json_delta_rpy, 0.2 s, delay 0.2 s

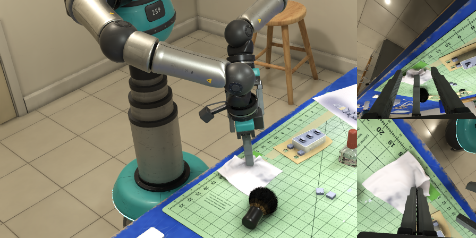R 523 -137 785, -2 12 -99, -70 71 10, 1. L 462 -71 817, 40 -39 -83, 69 72 0, 59. Camera 1227 -923 1571, -65 54 -53, 69 72 -10

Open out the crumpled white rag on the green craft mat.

{"right": {"position": {"x": 1.4, "y": -3.1, "z": 4.2}, "rotation": {"roll": 7.2, "pitch": 1.2, "yaw": 0.1}, "grip": 0.00}, "left": {"position": {"x": 0.0, "y": -0.1, "z": 0.0}}}
